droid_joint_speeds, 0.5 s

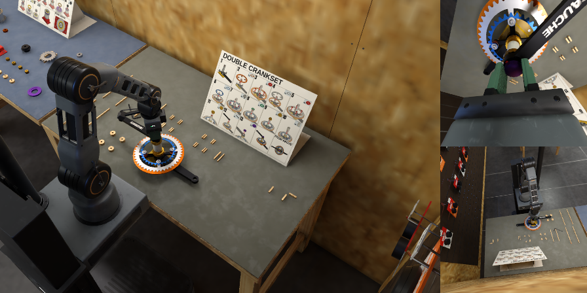R joints -5 7 134 0 38 -133, 374 26 165, 1 0 -100, 66 75 0, 30. Torso joints 584. Base. Camera -278 -723 1273, 51 36 -78, 58 -82 0

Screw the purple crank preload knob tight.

[0.00, 0.00, 0.01, 0.00, -0.01, 2.04, 0.77, 0.000, 0.000, 0.000, 0.000]
